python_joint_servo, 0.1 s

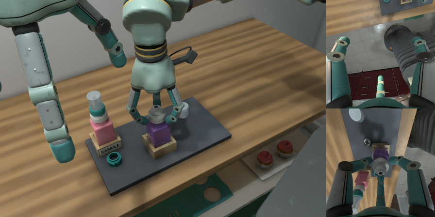R joints 91 20 -94 94 -122 104 88, 508 -58 126, 0 0 -100, -67 74 0, 45, tips 0 -30 147, 26 15 147, -27 16 147. L joints 121 37 -88 106 -106 128 -63, 415 166 377, 0 0 -100, 0 -100 0, 142, tips 0 82 147, 71 -41 147, -71 -41 147. Torso joints 395. Base. Camera 165 262 562, 53 -52 -67, -74 -67 -5
right.servo_j([1.587, 0.356, -1.639, 1.633, -2.137, 1.818, 1.536])
right.gripper.move(0.045)
right.move_thumb(0.000, -0.030, 0.147)
right.move_index(0.026, 0.015, 0.147)
right.move_middle(-0.027, 0.016, 0.147)
left.servo_j([2.120, 0.650, -1.539, 1.850, -1.844, 2.238, -1.105])
left.gripper.move(0.142)
left.move_thumb(0.000, 0.082, 0.147)
left.move_index(0.071, -0.041, 0.147)
left.move_middle(-0.071, -0.041, 0.147)
torso.move(0.395)
base.move(0.000, 0.000, 0.000)

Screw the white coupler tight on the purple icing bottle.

right.servo_j([1.647, 0.349, -1.724, 1.630, -2.040, 1.727, 0.866])
right.gripper.move(0.044)
